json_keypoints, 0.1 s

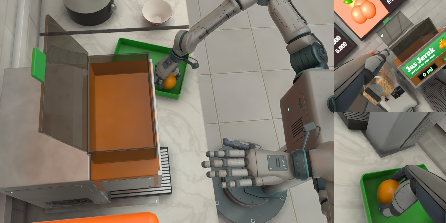R 548 -253 41, -15 0 -99, 88 46 -13, 63, tips 16 9 122, 21 86 123, 4 87 123, -12 83 120, -28 83 106. L 412 220 504, 47 0 -88, -88 0 -47, 27, tips 56 -103 74, 27 -140 92, 4 -150 97, -17 -141 92, -40 -120 81. Camera 601 395 1252, -4 -39 -92, -100 0 4
{"right": {"points": [565.2, -252.5, 159.8, 511.3, -271.8, 46.5, 583.9, -233.9, 35.7], "thumb": [15.6, 8.7, 122.1], "index": [21.0, 85.6, 122.8], "middle": [3.8, 86.9, 122.5], "ring": [-12.5, 83.0, 119.6], "little": [-27.8, 82.9, 106.1]}, "left": {"points": [355.5, 220.1, 610.0, 391.2, 220.0, 493.1, 432.3, 219.8, 514.9], "thumb": [55.6, -103.5, 74.5], "index": [26.9, -140.3, 92.3], "middle": [4.3, -149.7, 96.9], "ring": [-17.4, -141.4, 92.3], "little": [-40.0, -120.5, 80.9]}}

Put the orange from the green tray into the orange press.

{"right": {"points": [565.7, -252.6, 169.3, 518.9, -268.2, 55.0, 577.4, -237.7, 46.3], "thumb": [16.1, 24.4, 120.0], "index": [20.6, 76.0, 123.1], "middle": [4.0, 81.1, 121.8], "ring": [-12.4, 81.0, 119.5], "little": [-27.8, 83.0, 106.3]}, "left": {"points": [355.4, 220.0, 610.2, 391.3, 219.8, 493.4, 432.0, 219.7, 515.0], "thumb": [55.8, -103.3, 74.7], "index": [26.8, -140.0, 91.9], "middle": [4.3, -149.8, 96.8], "ring": [-18.0, -141.7, 92.3], "little": [-39.9, -120.4, 80.7]}}
